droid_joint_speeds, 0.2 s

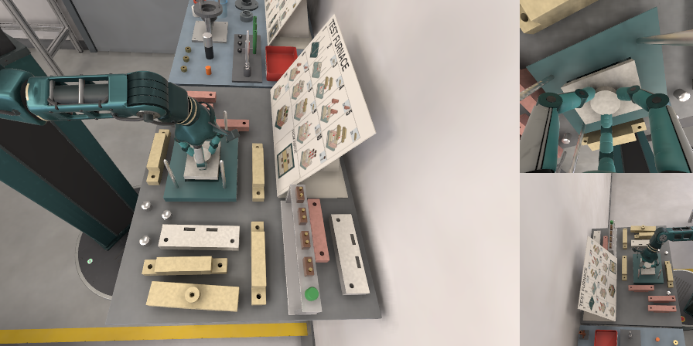R joints -38 -10 102 25 -61 138, 286 216 69, 0 0 -100, -28 -96 0, 37, tips 0 -27 152, 22 13 152, -24 14 152. Torso joints 811. Base. Camera 602 -37 605, -26 47 -85, 83 56 5

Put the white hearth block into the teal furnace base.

[0.00, -0.01, -0.02, 0.01, 0.03, -0.01, 0.85, 0.000, 0.000, 0.000, 0.000, 0.000, 0.000, 0.000, 0.000, 0.000, 0.000, 0.000, 0.000, 0.00]
